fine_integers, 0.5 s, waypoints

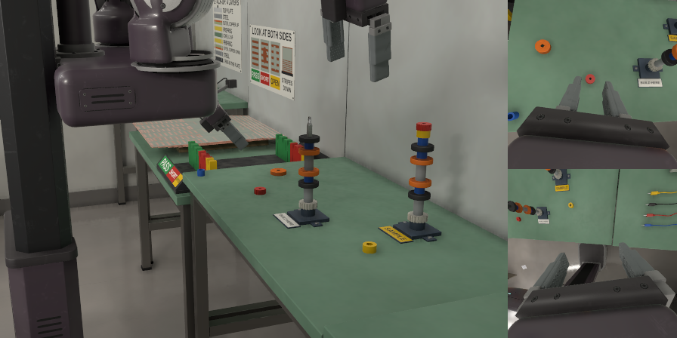R 323 -255 439, 23 23 -95, 17 -97 -19, 94. L 396 466 149, 64 -13 -76, -21 -98 -1, 41. Base. Camera -171 -1098 543, 35 90 -27, 93 -36 -1
32310,-25547,43862,-28939,-2138,-3662,9400,39599,46558,14926,28702,-3062,10587,4102,0,0,0

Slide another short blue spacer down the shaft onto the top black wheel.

32304,-25510,43862,-28941,-2135,-3651,9400,35646,64162,9002,30163,5261,11438,4102,-1,10,0
